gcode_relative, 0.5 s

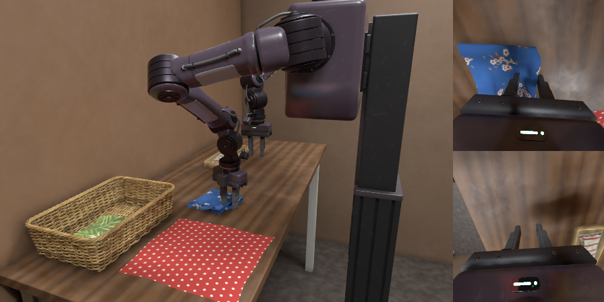R 316 -238 112, -1 0 -100, 100 0 -1, 33. L 324 22 13, 4 -2 -100, -95 31 -5, 37. Base. Camera -73 930 489, 39 -88 -29, -92 -40 -3

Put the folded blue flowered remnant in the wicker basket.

T2 G91 G1 X7.0 Y-2.0 Z0.1 A0.3 B0.1 C0.3 S21.9
